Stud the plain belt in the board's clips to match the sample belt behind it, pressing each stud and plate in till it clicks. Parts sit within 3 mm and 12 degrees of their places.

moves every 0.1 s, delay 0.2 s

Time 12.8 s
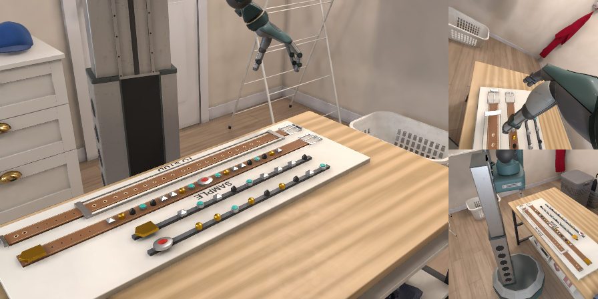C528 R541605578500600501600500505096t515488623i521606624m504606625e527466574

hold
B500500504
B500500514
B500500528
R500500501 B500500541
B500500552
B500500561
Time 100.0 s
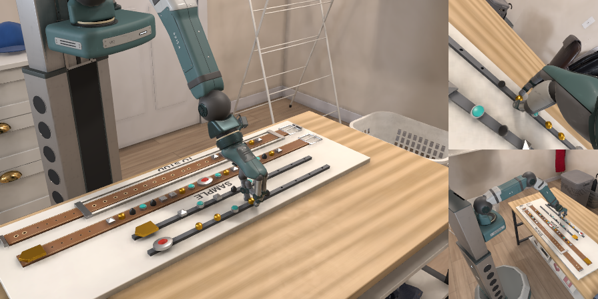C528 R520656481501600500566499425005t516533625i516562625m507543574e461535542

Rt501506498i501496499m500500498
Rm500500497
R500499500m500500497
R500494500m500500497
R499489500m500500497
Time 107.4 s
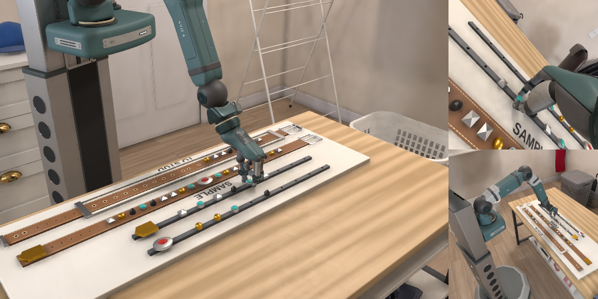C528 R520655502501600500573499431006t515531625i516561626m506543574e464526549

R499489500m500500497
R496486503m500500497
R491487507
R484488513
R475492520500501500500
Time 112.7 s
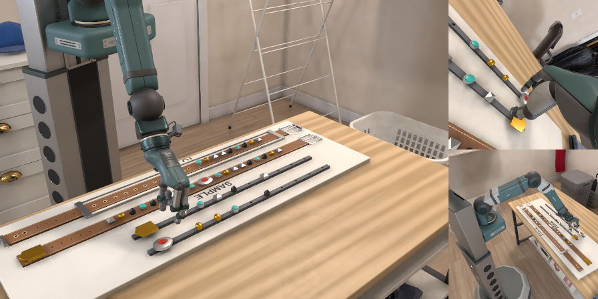C528 R474648454485598488562499422027t515517625i515576625m506543574e439526531

R497507486498499502500
R498506494
R499503498
R500500499
hold
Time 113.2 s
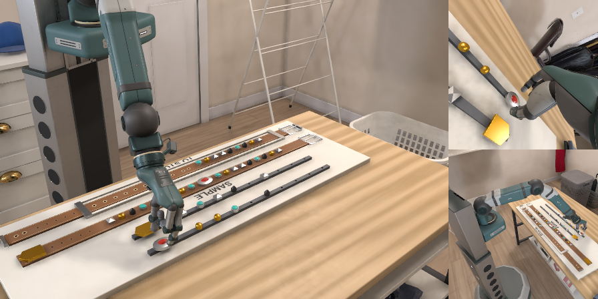C528 R472651442482597485563499423027t515517625i515576625m506543574e437536527

R500500500500500500500
hold
R500501500
R501505501
R501510501
R500510500
R500508500
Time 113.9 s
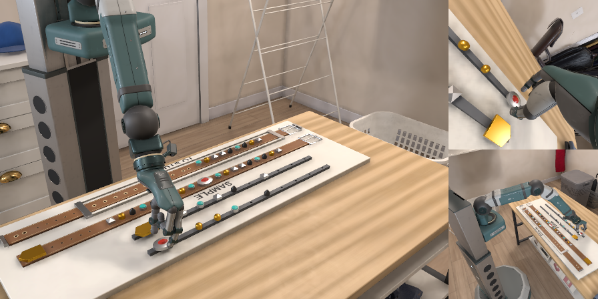C528 R472653442482597484563499423027t515517625i515576625m506543574e437538527

R500504500
hold
hold
Rt500506500i500495500
hold
Rt500506500i500495500
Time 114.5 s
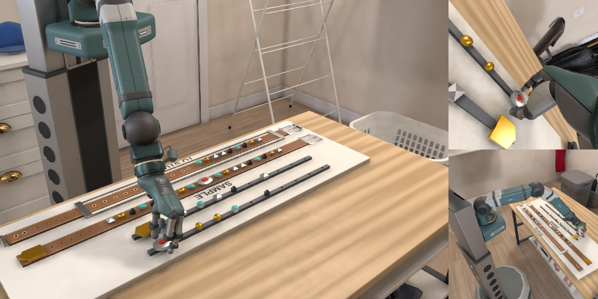C528 R472655442482597484563499423027t515517625i515576625m506543574e437540527

Rt500506500i500495500
Rt500505500i500495500
Rt500505500i500495500
Rt500502499i500498499
Rt501506498i501495499m500500499
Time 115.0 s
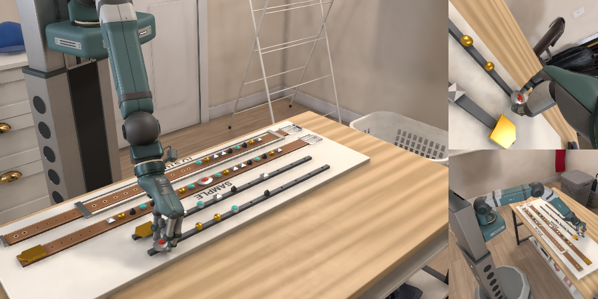C528 R472655442482597484563499423016t515525625i515569626m506543574e437540527

Rt501508498i501494499m500500497
Ri501494499
R500497500t500507499m500500497
R500492500m500500497
R500485503500501499500m500500497
R501480507501502499500
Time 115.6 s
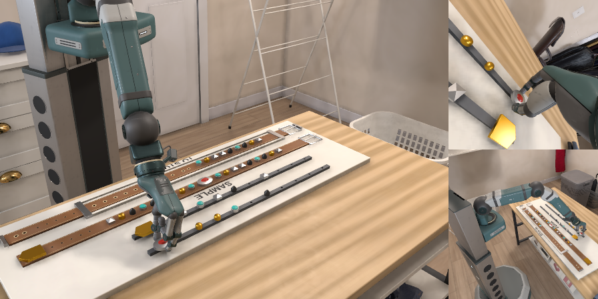C528 R472654442482597484563499423015t515526624i516569625m507544571e437539527

R501481516502502498500m500500497
R502486528502502498500
R503491539502501497500
R504496547503501497500m500501498
R504499550503500497500
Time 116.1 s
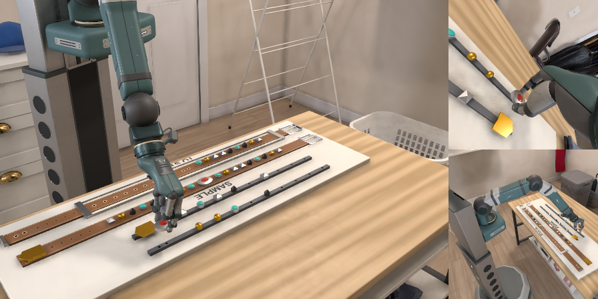C528 R473646449485598487561499421015t515526625i516569625m507544567e437528530

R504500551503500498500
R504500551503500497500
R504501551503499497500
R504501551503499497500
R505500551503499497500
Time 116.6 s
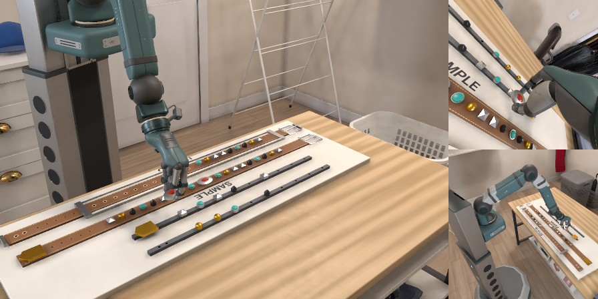C528 R475645479491599491561498420015t515526625i516569625m507545565e441513539

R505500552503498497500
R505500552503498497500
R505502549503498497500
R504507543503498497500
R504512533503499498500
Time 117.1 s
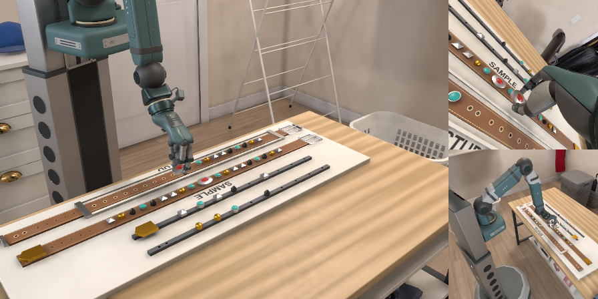C528 R476645507497600495563498422015t515526625i516569625m507545565e447507546

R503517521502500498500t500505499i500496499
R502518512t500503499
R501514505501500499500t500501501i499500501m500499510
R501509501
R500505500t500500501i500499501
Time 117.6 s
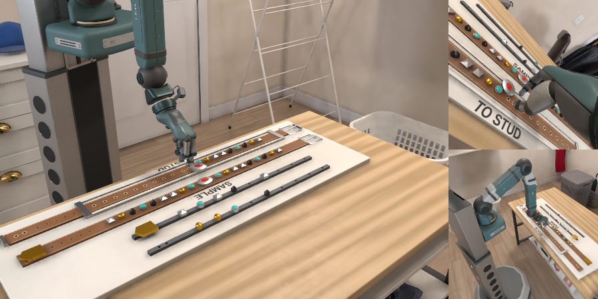C528 R477653520500600498563499423004t515534623i516562624m507544565e452513546

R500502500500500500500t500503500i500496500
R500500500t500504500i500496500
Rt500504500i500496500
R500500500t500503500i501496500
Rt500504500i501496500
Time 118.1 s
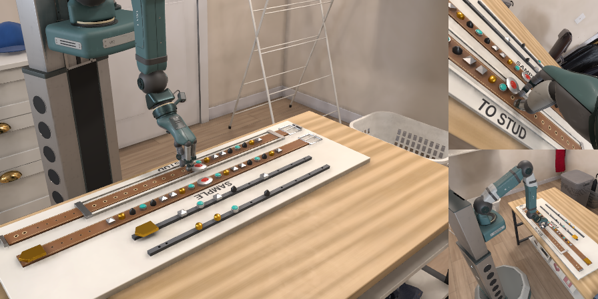C528 R477654521500600499563499423000t515536624i516560625m507544575e453514545

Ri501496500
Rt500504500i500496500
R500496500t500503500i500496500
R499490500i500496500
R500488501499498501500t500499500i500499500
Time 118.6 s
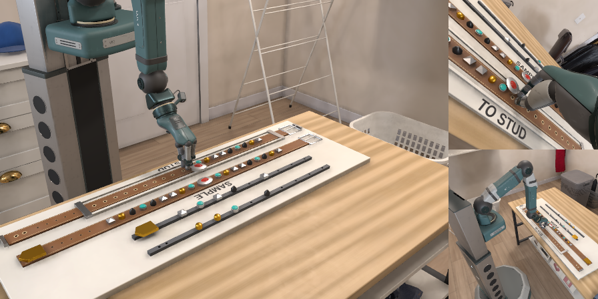C528 R477654521500600499563499423000t515541624i516555626m507544575e453514546

R503489503498495502500t499491501i499508501
R510491507497490504500t500483500i499516500
R517492512496486505500t500484499i498521500
R520497516495485504500i499516499
R521502517495485504500i500506499
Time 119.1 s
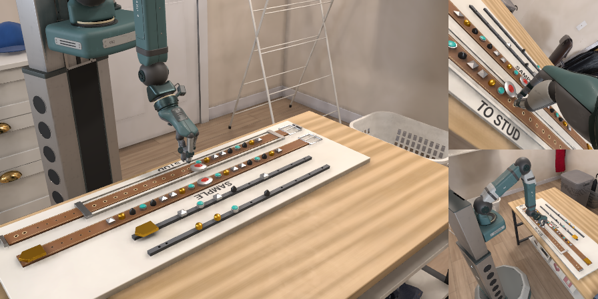C528 R479649522497600496569499428002t515534625i516558627m507544575e452509549

R516506513496487504500t500498500
R510507508496490503500
R505510504497494501500
R502514502
R501513501
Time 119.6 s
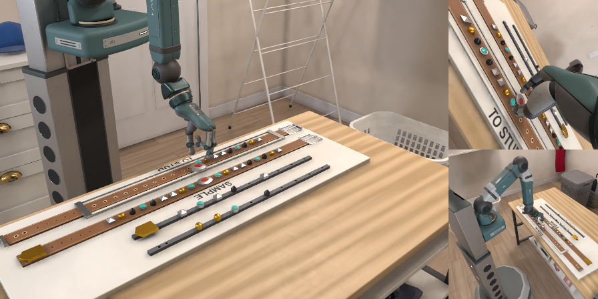C528 R487650528492599485585499448020t515523624i515572626m507544575e459510554

R500508501
hold
hold
R499500498500501500500
R497500498
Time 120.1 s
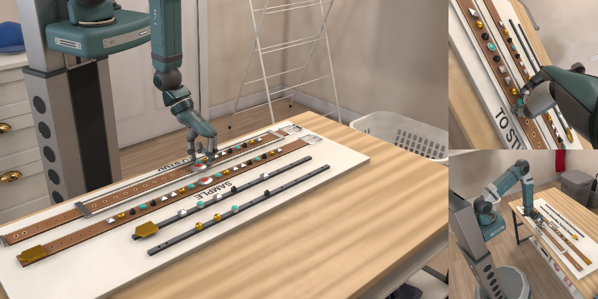C528 R488655529492598484586499450020t515522624i515572626m507544575e461515552

R497500498500501500500
R497500498
R497500498500501500500
R497500498
R497500498500501500500
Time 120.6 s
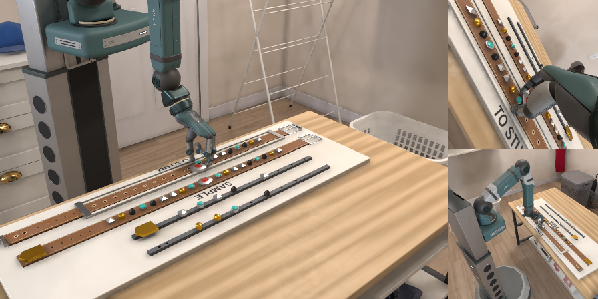C528 R487655528492598484586499448020t515522624i515571626m507544575e460515552

R496500498
R496500498500501500500
R497500498t500499500
R497500498500501500500
R496500498
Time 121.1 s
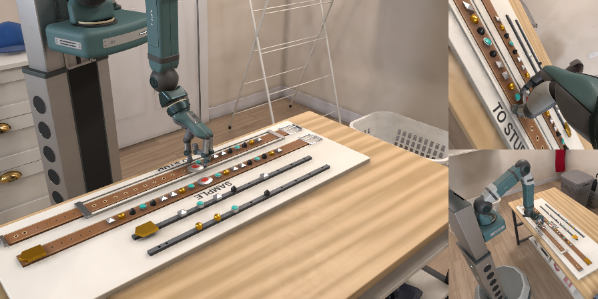C528 R485655527492598484585499447019t515523624i515571626m507544575e459515551

R497498498
R499495499
R500491500
R500488501
R500491500
